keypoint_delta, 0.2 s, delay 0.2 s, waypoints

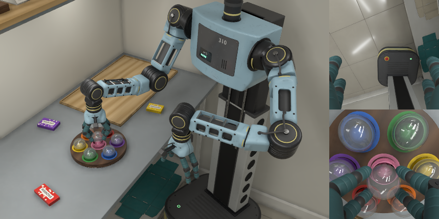R -256 979 1143, 0 100 0, -98 0 -21, 31, tips 19 -24 130, 19 23 130, -19 23 130, -19 -24 131. L 68 916 909, 0 100 0, -64 0 77, 112, tips 19 66 131, 19 -66 131, -19 -66 131, -19 66 131. Base. Camera 1051, 1 59 80, 100 -2 0

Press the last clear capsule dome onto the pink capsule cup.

R500522499485501498514501504t500512496i500480493m500479492r500521493 L500500500 B500500500
